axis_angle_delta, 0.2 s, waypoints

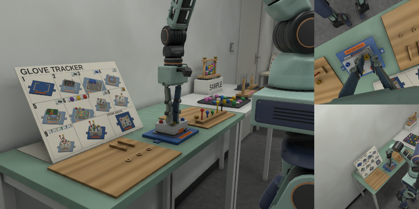R 398 27 902, -2 1 -100, 19 98 1, 20. Base. Camera -53 812 1147, 54 -82 -22, -83 -55 1

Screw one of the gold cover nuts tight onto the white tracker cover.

position: 0.0 0.0 0.0; gripper: 3.4
base: 0.0 0.0 0.0
